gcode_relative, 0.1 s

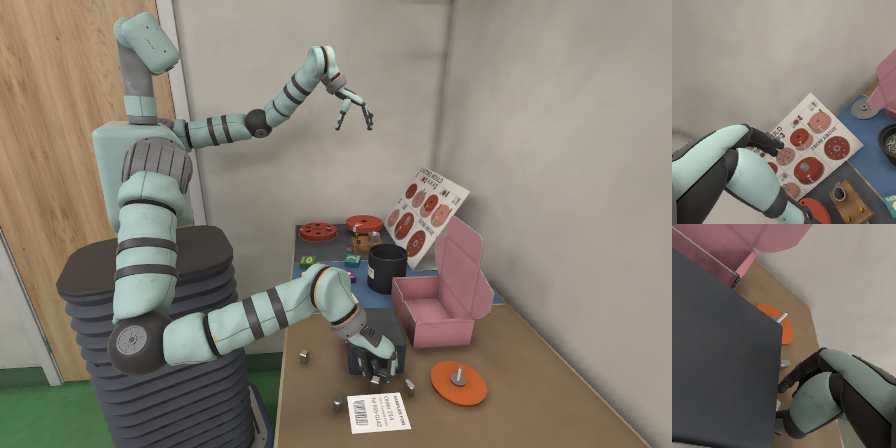R 315 -568 33, 0 0 -100, 63 -77 0, 14, tips 13 21 104, 13 58 105, 6 37 63. L 563 -80 441, 0 0 -100, -94 34 0, 81, tips 13 10 103, 18 -89 104, 3 -90 105. Base. Camera 29 -917 509, 46 81 -36, 87 -49 0

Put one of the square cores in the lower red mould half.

T1 G91 G1 X0.3 Y0.6 Z-3.3 A0.0 B0.0 C0.0 S6.9
